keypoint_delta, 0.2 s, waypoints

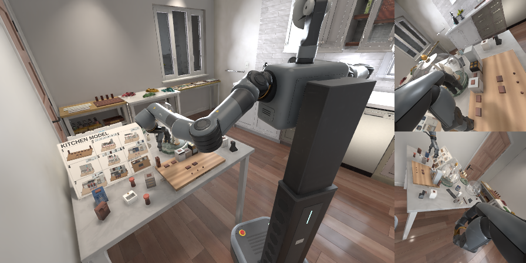R 549 319 1216, 0 100 1, -98 0 18, 1, tips 17 34 124, 25 59 124, 6 45 64, -14 43 56. L -208 469 785, -1 100 1, -28 1 -96, 68, tips 17 -4 124, 27 -89 125, 6 -89 124, -13 -40 67. Base. Camera 1524, -2 45 89, 100 5 0

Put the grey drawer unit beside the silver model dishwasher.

R499500501496500500505500498t502507498i499493498m500500500r500500500 L464512464509500502489500497t500500500i500500500m500500500r500500500 B500500500
